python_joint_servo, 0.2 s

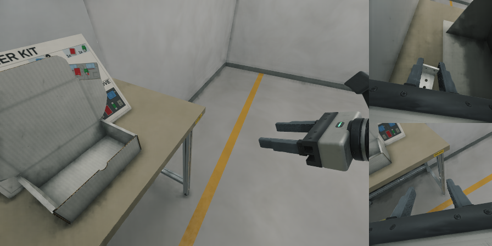R joints 28 66 -22 141 -107 57 10, 389 -138 148, 53 63 -57, 77 -64 0, 63. L joints -7 64 37 60 -74 74 -69, 414 640 69, 79 -30 -53, -36 -93 -1, 29. Torso joints 365. Base. Head 10 42. Camera 123 15 395, 73 13 -67, 17 -98 0
right.servo_j([0.493, 1.152, -0.381, 2.457, -1.861, 0.997, 0.181])
right.gripper.move(0.063)
left.servo_j([-0.118, 1.113, 0.639, 1.042, -1.299, 1.285, -1.197])
left.gripper.move(0.029)
torso.move(0.365)
base.move(0.000, 0.000, 0.000)
head.move(0.174, 0.733)

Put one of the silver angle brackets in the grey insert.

right.servo_j([0.492, 1.152, -0.381, 2.457, -1.862, 0.997, 0.181])
left.servo_j([-0.289, 1.061, 0.859, 1.129, -1.333, 1.325, -1.163])
left.gripper.move(0.019)
